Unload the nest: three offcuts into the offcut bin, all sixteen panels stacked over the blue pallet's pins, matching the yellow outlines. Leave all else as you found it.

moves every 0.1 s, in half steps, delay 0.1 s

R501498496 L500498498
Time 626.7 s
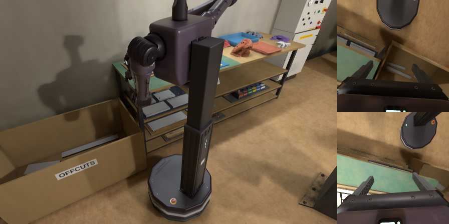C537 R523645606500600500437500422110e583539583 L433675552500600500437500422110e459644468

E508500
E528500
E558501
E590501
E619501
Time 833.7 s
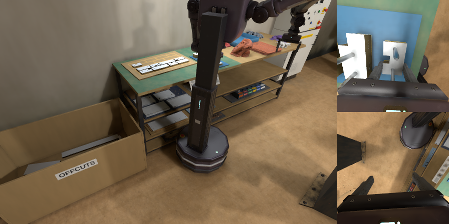C537 R705629592500600500418500557110e686523530 L610697700500600500552500414056e552632638

hold
hold
hold
L498482500
L496462499
L496434501
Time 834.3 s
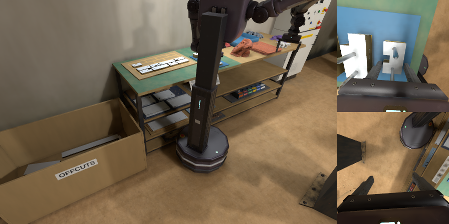C537 R705629592500600500418500557110e686523530 L610693700500600500552500414063e550632641

L492414501
L467416504e437494552
L438434508e432494529
L412464508e433496501
L397490512e440496478
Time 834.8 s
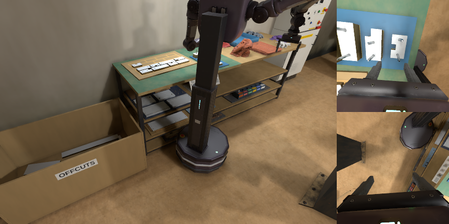C537 R705629593500600500418500557110e686523530 L598675702500600500552500414063e532631651

L391506512500498500500
L393512512
L393518512
L396524510
L396532508
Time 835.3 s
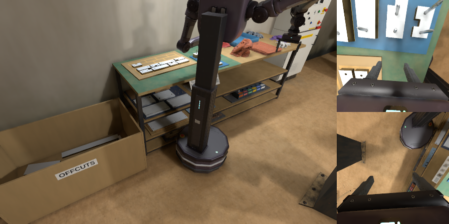C537 R705629592500600500418500557110e686523530 L570679705500600500552500415063e523631636

L396534508
L396532506
L395526504500498500500
L393520502
L391514502
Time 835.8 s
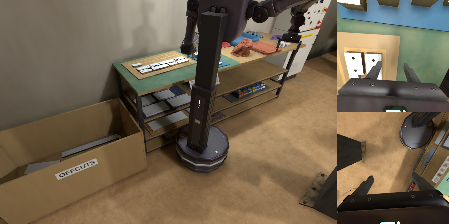C537 R705629592500600500418500557110e686523530 L541686706501600500553499415063e532631624

L391508502
L393504500
L393502498
L392500496500498502500
L390500493
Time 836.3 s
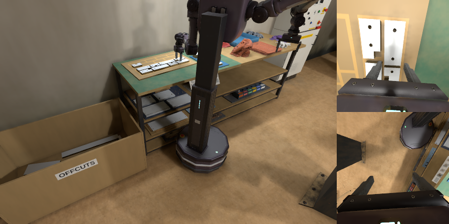C537 R705629592500600500418500557110e686523530 L512687706500600500553500415063e538632626

L390500493
L392498494
L392498492
L393500488
L393500486500498500500
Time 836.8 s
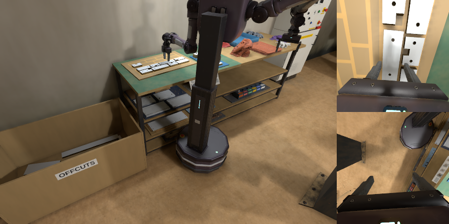C537 R705629592500600500418500557110e686523530 L482687704500600500554500416063e536632637

L393500486
L393500486
L391498483
L393498482
L394498480502498502500
